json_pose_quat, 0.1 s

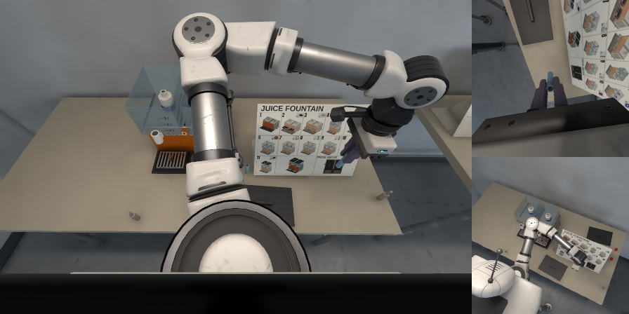R 506 -296 305, 0 0 -100, 100 -1 0, 13. Base. Head 0 58. Camera 239 0 726, 53 0 -85, 0 -100 0
{"arm": {"position": [0.506, -0.296, 0.305], "rotation": [0.001, -0.712, -0.702, -0.001], "gripper": 0.013}, "base": [0.000, 0.000, 0.000], "head": [0.000, 1.011]}

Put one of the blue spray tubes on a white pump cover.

{"arm": {"position": [0.532, -0.252, 0.325], "rotation": [0.003, -0.712, -0.702, -0.002], "gripper": 0.007}, "head": [0.000, 1.010]}
